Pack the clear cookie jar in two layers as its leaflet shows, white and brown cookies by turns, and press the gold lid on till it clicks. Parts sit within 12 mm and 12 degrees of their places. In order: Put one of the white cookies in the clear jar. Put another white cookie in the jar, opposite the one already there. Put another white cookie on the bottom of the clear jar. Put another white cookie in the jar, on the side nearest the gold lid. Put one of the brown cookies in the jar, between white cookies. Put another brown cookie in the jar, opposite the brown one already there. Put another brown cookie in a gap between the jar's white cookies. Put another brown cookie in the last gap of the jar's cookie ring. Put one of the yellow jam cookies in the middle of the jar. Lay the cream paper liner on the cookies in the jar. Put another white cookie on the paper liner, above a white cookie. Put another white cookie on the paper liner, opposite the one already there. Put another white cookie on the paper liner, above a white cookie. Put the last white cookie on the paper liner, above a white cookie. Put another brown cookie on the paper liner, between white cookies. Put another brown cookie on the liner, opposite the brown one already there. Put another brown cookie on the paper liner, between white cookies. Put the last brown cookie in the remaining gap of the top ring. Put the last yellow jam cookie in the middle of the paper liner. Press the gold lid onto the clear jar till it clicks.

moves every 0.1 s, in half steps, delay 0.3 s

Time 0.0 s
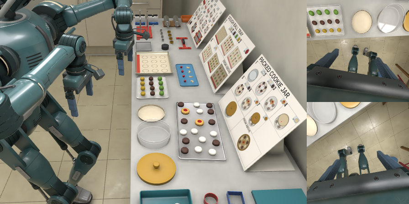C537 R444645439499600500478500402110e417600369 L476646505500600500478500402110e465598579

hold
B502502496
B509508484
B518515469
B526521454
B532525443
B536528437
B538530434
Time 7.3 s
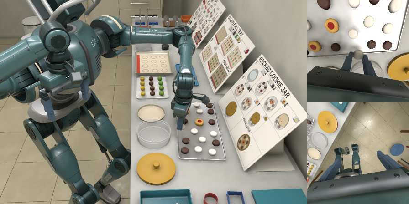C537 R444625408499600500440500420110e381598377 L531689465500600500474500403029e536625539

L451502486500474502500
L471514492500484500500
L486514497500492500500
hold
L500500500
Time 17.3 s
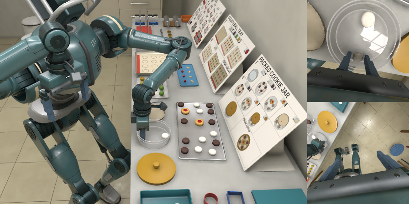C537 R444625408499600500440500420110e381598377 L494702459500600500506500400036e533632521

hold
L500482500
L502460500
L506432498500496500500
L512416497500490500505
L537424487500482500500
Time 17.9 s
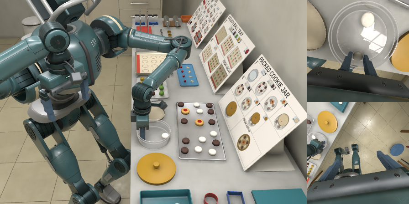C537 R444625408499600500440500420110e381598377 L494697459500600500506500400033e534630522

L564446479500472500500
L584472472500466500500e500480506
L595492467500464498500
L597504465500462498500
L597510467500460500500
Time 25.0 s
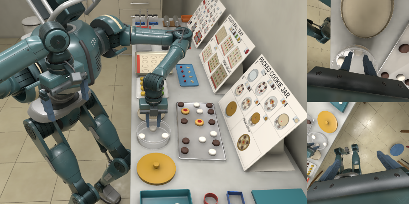C537 R444625408499600500440500420110e381598377 L505692471501600500600499505034e536625539

L590488473
L598502471
L596510471
L596518471
L594524471
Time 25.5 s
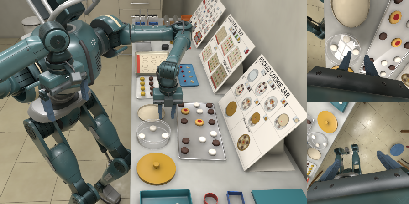C537 R444625408499600500440500420110e381598377 L524681465500600500600500505038e536622539

L588536472
L578544476
L555540484500500498500
L533532492
L512518497
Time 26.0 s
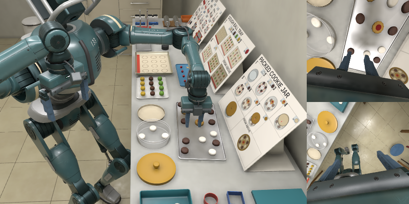C537 R444625408499600500440500420110e381598377 L549688458499600500600501505038e535627530

hold
L500500498
hold
L500502500
L500510500
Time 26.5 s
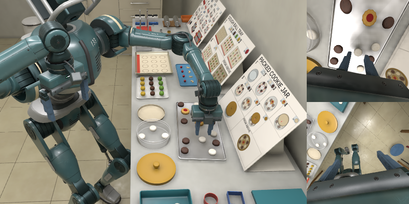C537 R444625408499600500440500420110e381598377 L555693456500600500600500505038e535629528

L502520500
L502530500
L500534500
L500530500
L502518500
L500508500
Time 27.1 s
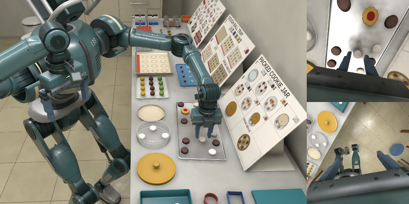C537 R444625408499600500440500420110e381598377 L555699456500600500600500505038e534632527

hold
L500500500500500500490
hold
hold
L500500500500500500497
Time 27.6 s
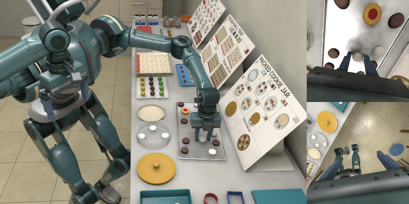C537 R444625408499600500440500420110e381598377 L556702456500600500600500505032e534633527

hold
hold
L500500500500500500496
L500500500500500500509
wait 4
L500486500
L496468500
L482446497
L464434495
L438440491
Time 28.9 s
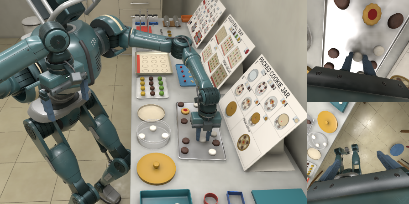C537 R444625408499600500440500420110e381598377 L556700456500600500600500505029e534632527

L417456490
L405470489
L401478487
L397486486
L399494487
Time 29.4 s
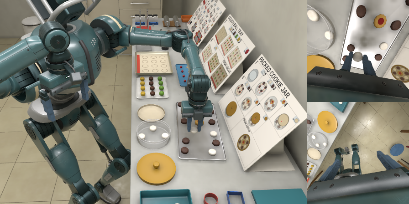C537 R444625408499600500440500420110e381598377 L540685454501600500600499505029e535625528

L403506487
L415518488
L440526492
L466524496
L486516499
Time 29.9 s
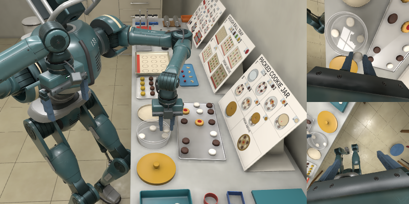C537 R444625408499600500440500420110e381598377 L513684450501600500600499505029e533625521

hold
L500500500
hold
L500502500
L500512498500498500500
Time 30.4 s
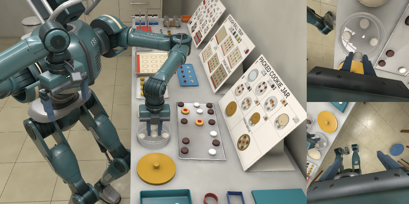C537 R444625408499600500440500420110e381598377 L506688449500600500600500505029e533627519

L500526498
L500538498
L500544498
L500540496
L500532496
L500524498
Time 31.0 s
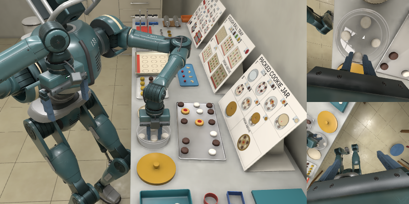C537 R444625408499600500440500420110e381598377 L506696449500600500600500506029e532631518

L500516498500500500510
L500508500500500500503
L500502500
hold
hold
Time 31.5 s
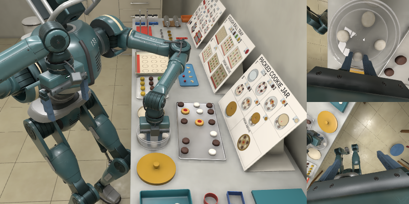C537 R444625408499600500440500420110e381598377 L506702448500600500600500506032e532634517

L500500500
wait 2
L500484500
L500462500
L504438500500504500500
L510424501500508500506
L532434504500512500500
L557460510502518500500
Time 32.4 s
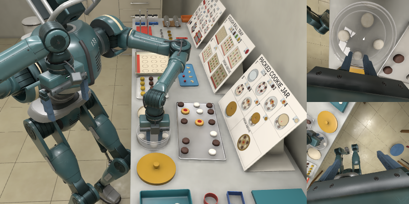C537 R444625408499600500440500420110e381598377 L506696448500600500600500506032e532630518

L583486514502526500500
L597506515500534500500
L599526515500534500500
L591538515500530500500
L563536511500522500500
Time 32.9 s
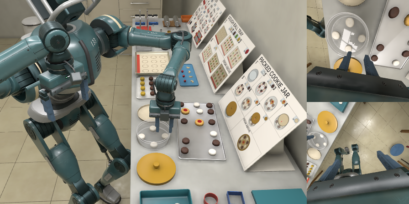C537 R444625408499600500440500420110e381598377 L521684451500600501599500487038e534626525

L536530505500514498500
L514518501
hold
L500500500500500500500
hold
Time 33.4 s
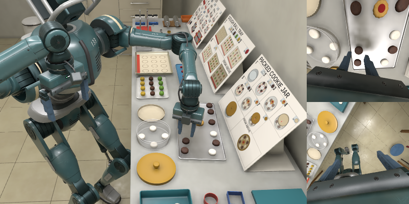C537 R444625408499600500440500420110e381598377 L539693454501600501594500467038e535630527

hold
L498508500
L498518500
L498528500
L498534498
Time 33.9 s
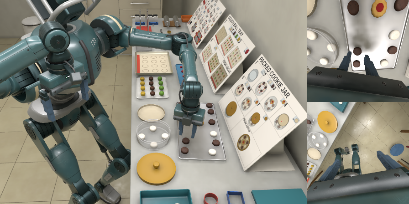C537 R444625408499600500440500420110e381598377 L539693454501600501594500467038e535630527

L498528500
L500520500
hold
L500502500
L500500500500500500490
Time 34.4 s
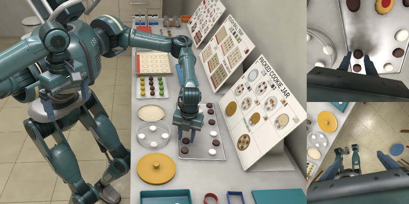C537 R444625407499600500440500420110e381598377 L538700454501600501594500466038e534633527

hold
hold
L500500500500500500497
hold
hold
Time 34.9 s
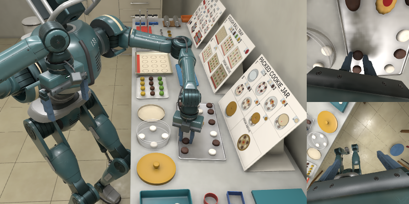C537 R444625408499600500440500420110e381598377 L538701454501600501594500467029e534634527

L500484500500500500496
L498466502500500502509
L481446507502508504500
L461438511504516506500
L436444519503520508500
L414458528505524510500
L403472531507528513500
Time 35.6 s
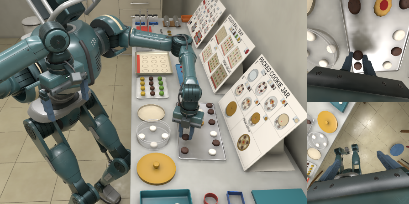C537 R444625408499600500440500420110e381598377 L536692454499600501593502463029e535629528

L399482533507528513500
L401498531507524511500
L410510527507522509500
L436520519506516506500
L465522511504510504500
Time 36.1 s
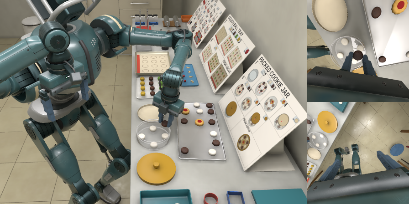C537 R444625408499600500440500420110e381598377 L511683462491599507581512442029e535627530

L484514505
hold
L500502500
hold
hold
